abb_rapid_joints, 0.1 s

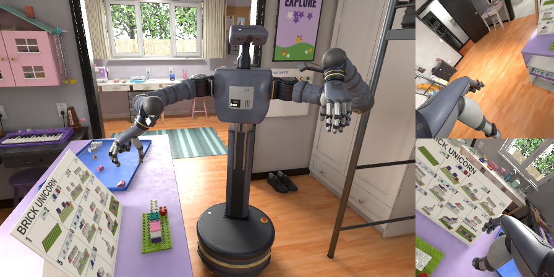R joints 75 45 -66 86 40 -105 90, 628 -364 213, 1 0 -100, 47 -88 1, 63, tips 15 6 125, 23 83 126, 6 86 125, -10 40 66, -22 38 60. L joints 80 61 -46 110 71 -98 40, 526 308 373, 0 0 -100, -100 0 0, 96, tips 15 12 123, 21 -106 124, 4 -106 125, -13 -107 122, -28 -104 102. Torso joints 705. Base. Camera 1354 74 614, -91 -18 -36, -20 98 0
T_ROB_R: MoveAbsJ [74.9,45.1,-66.5,85.7,39.9,-104.6,90.5], vmax, fine, tool0;
T_ROB_R: g_MoveTo 63.5;
T_ROB_R: Set_thumb [15.0,6.2,124.5];
T_ROB_R: Set_index [23.4,83.4,125.6];
T_ROB_R: Set_middle [6.3,85.9,125.3];
T_ROB_R: Set_ring [-9.9,40.4,66.2];
T_ROB_R: Set_little [-21.7,38.5,59.6];
T_ROB_L: MoveAbsJ [80.1,60.7,-46.2,110.2,70.7,-97.8,39.7], vmax, fine, tool0;
T_ROB_L: g_MoveTo 96.0;
T_ROB_L: Set_thumb [15.1,12.0,123.1];
T_ROB_L: Set_index [21.1,-105.7,124.2];
T_ROB_L: Set_middle [4.0,-106.2,125.3];
T_ROB_L: Set_ring [-12.5,-106.9,121.5];
T_ROB_L: Set_little [-28.1,-104.4,102.2];
Set_torso [705.1];
Set_base [0.0,0.0,0.0];

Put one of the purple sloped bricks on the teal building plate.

T_ROB_R: MoveAbsJ [71.7,57.3,-65.8,99.9,44.0,-99.5,86.0], vmax, fine, tool0;
T_ROB_R: g_MoveTo 55.9;
T_ROB_R: Set_thumb [15.1,10.7,124.5];
T_ROB_R: Set_index [23.5,80.8,125.5];
T_ROB_R: Set_middle [6.3,81.8,125.2];
T_ROB_R: Set_ring [-10.1,40.5,66.6];
T_ROB_R: Set_little [-22.1,38.5,60.0];
T_ROB_L: MoveAbsJ [80.2,60.7,-46.2,110.2,70.6,-97.8,39.7], vmax, fine, tool0;
